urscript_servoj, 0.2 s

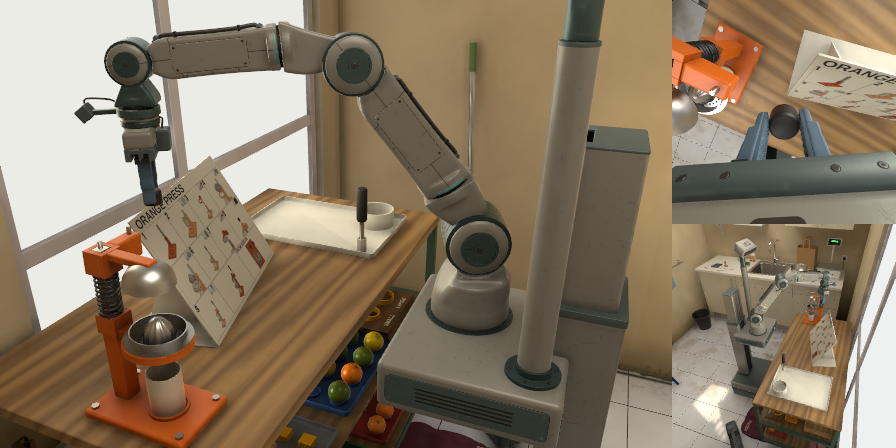R joints -19 30 10 64 -4 86 -5, 582 243 337, 0 0 -100, 54 -84 -1, 31. Torso joints 490. Base. Camera -108 1010 702, 37 -84 -40, -92 -40 -1
servoj([-0.3358, 0.5310, 0.1659, 1.1204, -0.0780, 1.4968, -0.0859])
rq_move(183)
set_torso([0.490])
set_base([0.000, 0.000, 0.0000])

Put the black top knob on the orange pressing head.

servoj([-0.4272, 0.6110, 0.1772, 0.9507, -0.0946, 1.5864, -0.0128])
rq_move(197)
set_base([0.000, 0.000, 0.0003])
